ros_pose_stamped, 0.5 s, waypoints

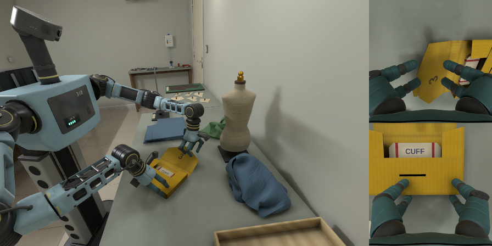R 443 -86 38, 19 36 -91, 88 -47 0, 80, tips 19 -48 131, 19 48 131, -19 48 131, -19 -48 131. L 565 105 52, -9 -16 -98, -46 -87 19, 40, tips 19 28 112, 19 -28 112, -19 -25 110, -19 28 112. Base. Camera 676 -551 564, -18 87 -45, 98 17 -6
right_pose: {position: {x: 0.4426, y: -0.0857, z: 0.0377}, orientation: {x: -0.838, y: -0.504, z: -0.180, w: 0.107}}
right_gripper: {position: 0.0803}
right_thumb: {thumb_x: 0.0187, thumb_y: -0.0484, thumb_z: 0.1310}
right_index: {index_x: 0.0186, index_y: 0.0481, index_z: 0.1312}
right_middle: {middle_x: -0.0186, middle_y: 0.0479, middle_z: 0.1306}
right_ring: {ring_x: -0.0186, ring_y: -0.0477, ring_z: 0.1307}
left_pose: {position: {x: 0.5654, y: 0.1054, z: 0.0515}, orientation: {x: 0.966, y: -0.240, z: -0.026, w: 0.090}}
left_gripper: {position: 0.0400}
left_thumb: {thumb_x: 0.0186, thumb_y: 0.0282, thumb_z: 0.1124}
left_index: {index_x: 0.0186, index_y: -0.0280, index_z: 0.1122}
left_middle: {middle_x: -0.0186, middle_y: -0.0253, middle_z: 0.1097}
left_ring: {ring_x: -0.0186, ring_y: 0.0281, ring_z: 0.1123}
base: {forward: 0.0000, left: 0.0000, turn_left: 0.000}

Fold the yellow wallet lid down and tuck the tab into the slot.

right_pose: {position: {x: 0.4429, y: -0.0857, z: 0.0340}, orientation: {x: -0.839, y: -0.503, z: -0.178, w: 0.105}}
right_gripper: {position: 0.0766}
right_thumb: {thumb_x: 0.0187, thumb_y: -0.0474, thumb_z: 0.1316}
right_index: {index_x: 0.0186, index_y: 0.0464, index_z: 0.1309}
right_middle: {middle_x: -0.0186, middle_y: 0.0481, middle_z: 0.1305}
right_ring: {ring_x: -0.0186, ring_y: -0.0484, ring_z: 0.1307}
left_pose: {position: {x: 0.5536, y: 0.1301, z: 0.0034}, orientation: {x: 0.964, y: -0.241, z: -0.027, w: 0.104}}
left_gripper: {position: 0.0397}
left_thumb: {thumb_x: 0.0186, thumb_y: 0.0277, thumb_z: 0.1128}
left_index: {index_x: 0.0186, index_y: -0.0279, index_z: 0.1125}
left_middle: {middle_x: -0.0186, middle_y: -0.0272, middle_z: 0.1119}
left_ring: {ring_x: -0.0186, ring_y: 0.0285, ring_z: 0.1129}
base: {forward: 0.0001, left: 0.0000, turn_left: 0.000}
